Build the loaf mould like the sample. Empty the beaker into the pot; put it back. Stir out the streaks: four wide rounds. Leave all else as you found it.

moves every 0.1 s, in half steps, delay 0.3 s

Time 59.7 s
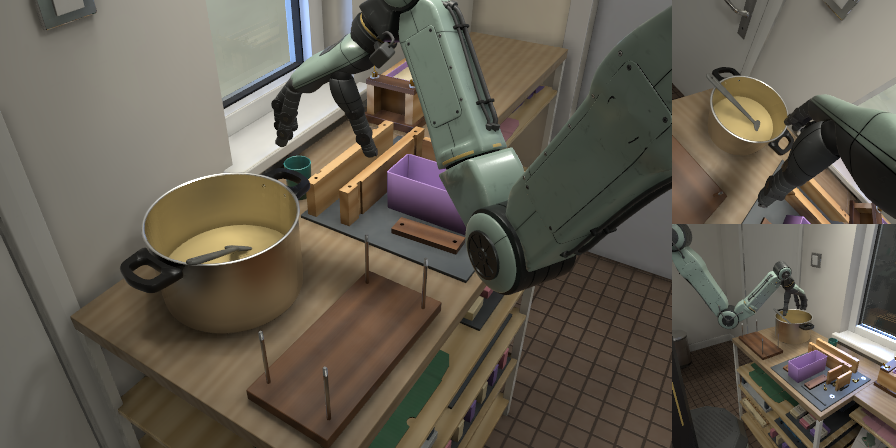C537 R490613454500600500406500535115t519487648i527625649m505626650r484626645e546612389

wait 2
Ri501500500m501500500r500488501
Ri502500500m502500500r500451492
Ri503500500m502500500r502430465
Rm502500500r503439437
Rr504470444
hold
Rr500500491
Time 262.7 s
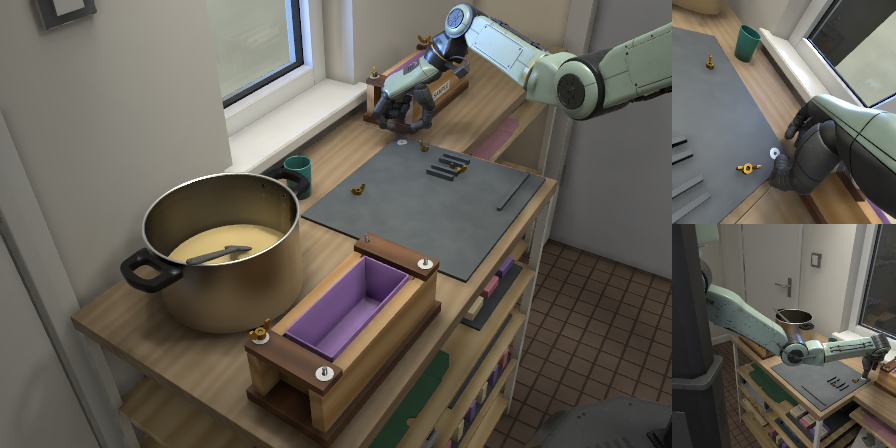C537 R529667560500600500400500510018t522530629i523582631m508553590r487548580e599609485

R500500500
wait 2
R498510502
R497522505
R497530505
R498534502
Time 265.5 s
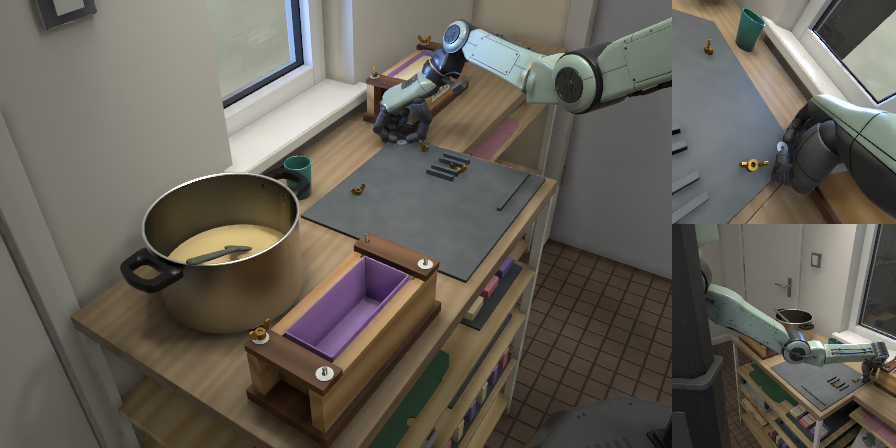C537 R529675560500600500400500510006t522537628i524573630m508553589r487548579e598607486

Rm500500496r500500497
Rm500500496r500501497
R502502498m500500496r500501497
R501492496
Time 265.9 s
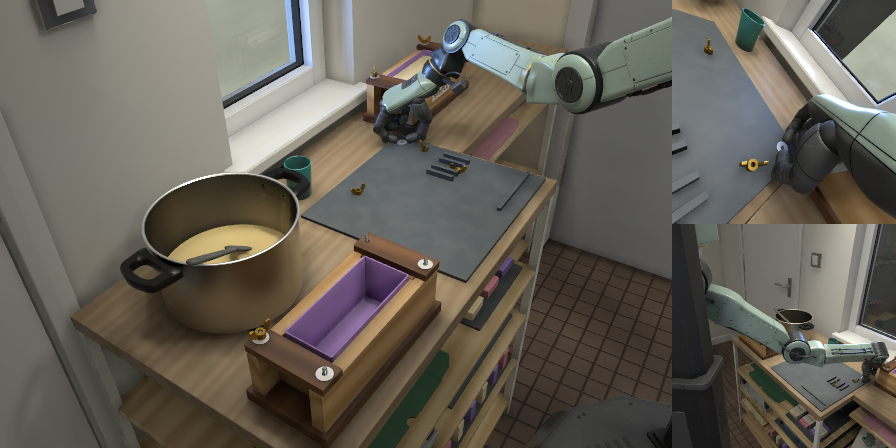C537 R529675561500600500400500510005t522538628i524573630m508552584r487548574e598607486

R501480492m500501498r500501498
R496464476
R492452459r500501499
R490446447i500497499m500500502r500500501
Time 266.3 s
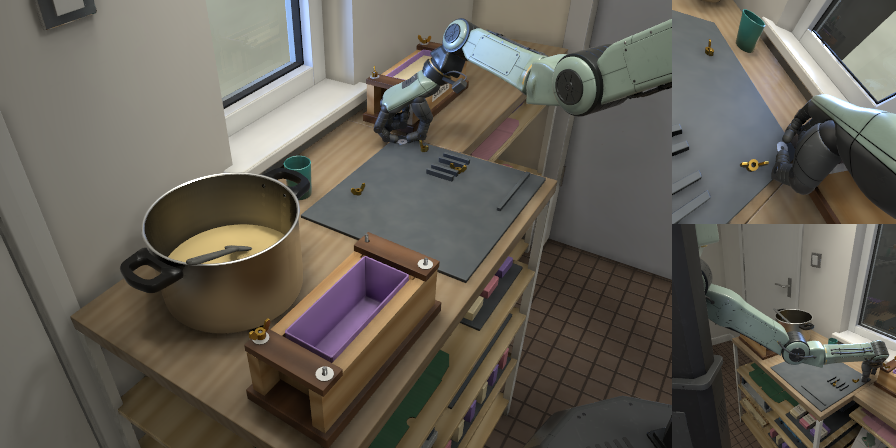C537 R529674560500600500400500510005t522538628i524572631m508552579r487549571e598607486

R487442439
R486438435i500496498
R487434431t501504499
R484432426i501495498m500500499r500501499
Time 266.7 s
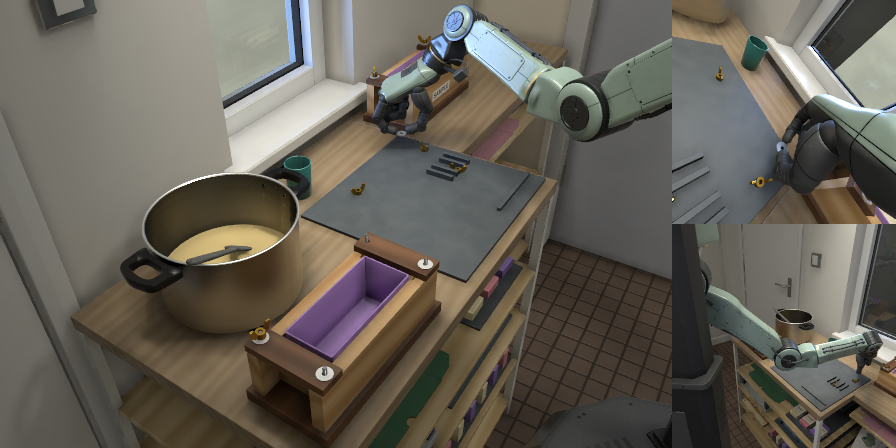C537 R527663551500600501400500510006t522538629i524572631m508553579r487550570e599615479

R483434422m500500498
R483442418498500498500t500504498
R482452412r500500499
R481464406
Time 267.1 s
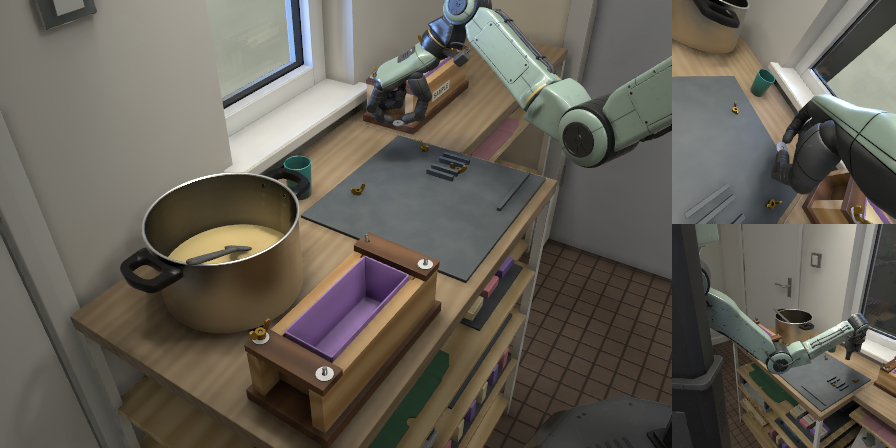C537 R524649535500600501400500510006t523538629i524572631m508553580r487550571e598622470

R480476402
R479486400
R479494398498500500500
R479500398
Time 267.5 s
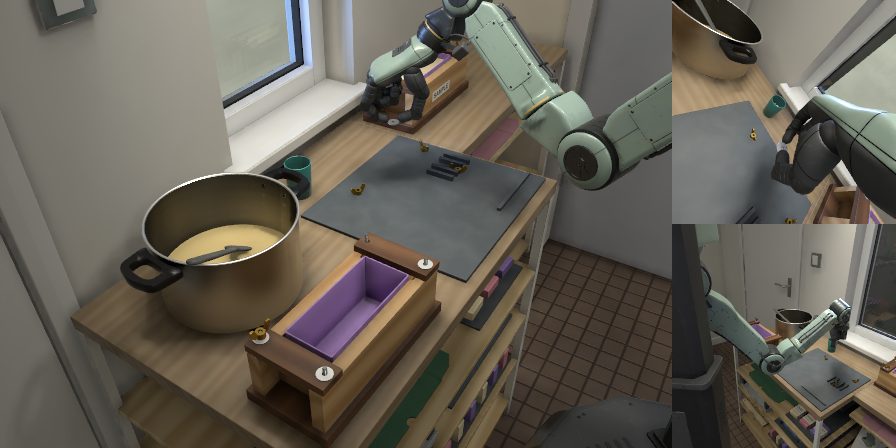C537 R520640518500600501401500510006t522537629i524572631m508553578r487551570e596627462

R479500400
R479500400
R479500400
R479502398
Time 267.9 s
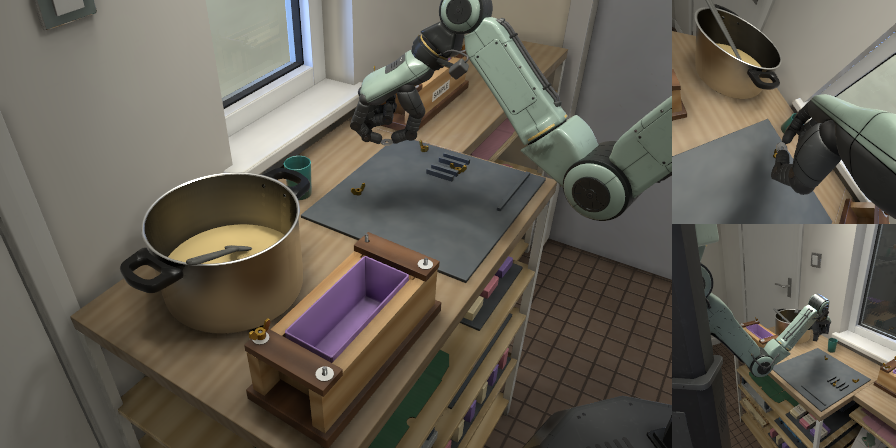C537 R515638493500600501401500510006t522537629i524572631m508553578r487551569e596632450

R479500400
R479500400
R479500400498502500500
R482502404
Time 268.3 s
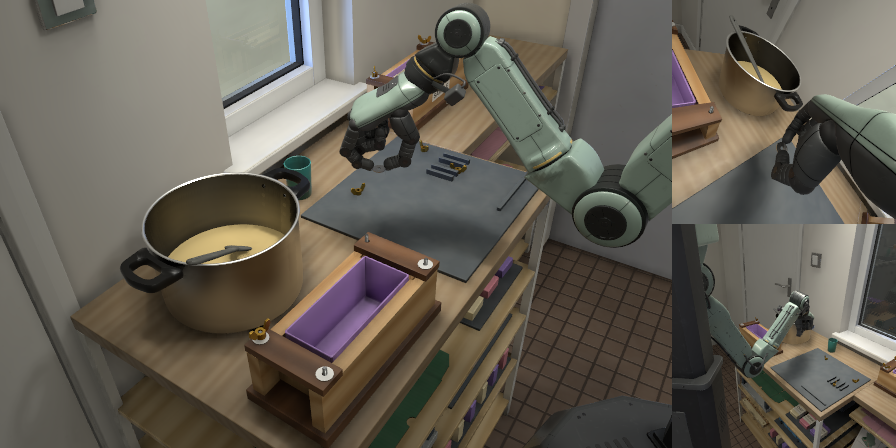C537 R510638471500600501401500510006t522537629i524572631m508553578r487551569e596636439

R482500414500500500500
R485504430
R492512455
R496518478
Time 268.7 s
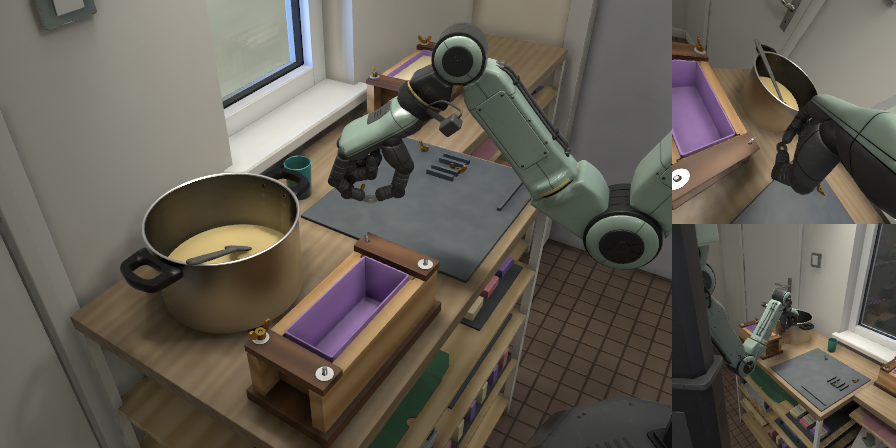C537 R506638450500600500401500511006t522537629i524572631m508553578r487551569e596638429

R498520490i501496498m500501499
R499516496t500503499i500497498m500500501r500500501
Rm500500502r500499502
R500502500m500499503
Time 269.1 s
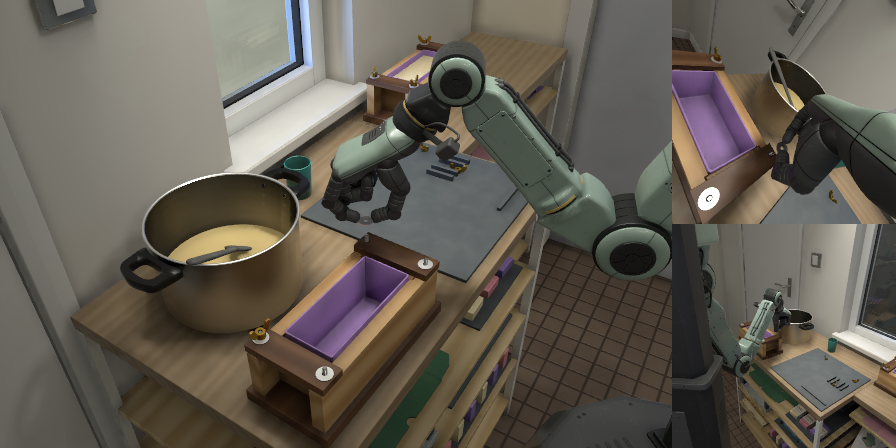C537 R504641441500600501401500511006t522537629i524572631m508553578r487551569e597639424

Rr500499502
hold
hold
hold
